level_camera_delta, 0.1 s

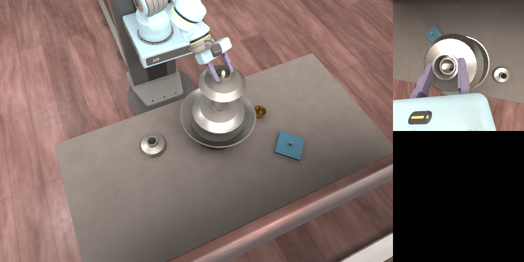R 65 650 551, 45 73 -52, -76 0 -65, 45. Base. Camera 991, 1 87 49, 100 -1 0

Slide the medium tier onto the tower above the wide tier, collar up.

R500527500500500500488
